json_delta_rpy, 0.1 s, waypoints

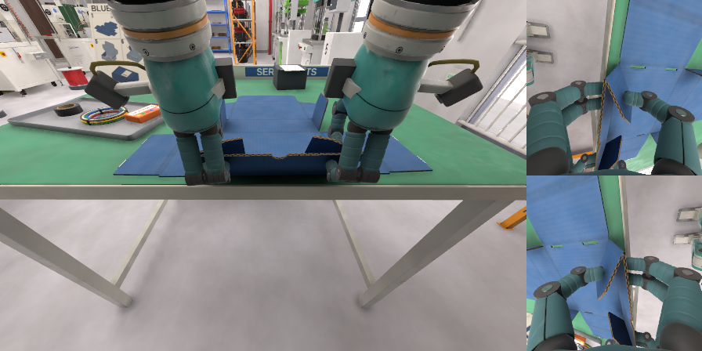R 411 -108 45, 29 0 -96, -95 9 -29, 24, tips 0 -21 128, 12 20 129, -12 20 129. L 406 68 46, 30 -1 -96, 95 11 29, 22, tips 0 20 128, 12 -19 129, -12 -19 130. Base. Head 0 40. Camera 192 0 196, 77 0 -64, 0 -100 0

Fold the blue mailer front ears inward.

{"right": {"position": {"x": -3.7, "y": 4.0, "z": -1.9}, "rotation": {"roll": -1.0, "pitch": 0.0, "yaw": 3.5}, "grip": 0.15, "thumb": {"thumb_x": 0.0, "thumb_y": 2.0, "thumb_z": -0.6}, "index": {"index_x": 0.0, "index_y": -2.7, "index_z": 0.0}, "middle": {"middle_x": 0.0, "middle_y": -2.8, "middle_z": -0.4}}, "left": {"position": {"x": -3.6, "y": -4.2, "z": -1.9}, "rotation": {"roll": 1.0, "pitch": 0.0, "yaw": -3.6}, "grip": 0.11, "thumb": {"thumb_x": 0.0, "thumb_y": -3.6, "thumb_z": -1.0}, "index": {"index_x": 0.0, "index_y": 3.5, "index_z": -0.3}, "middle": {"middle_x": 0.0, "middle_y": 3.6, "middle_z": -1.0}}, "base": {"forward": 0.2, "left": 0.0, "turn_left": 0.0}, "head": {"pan": 0.1, "tilt": 0.0}}
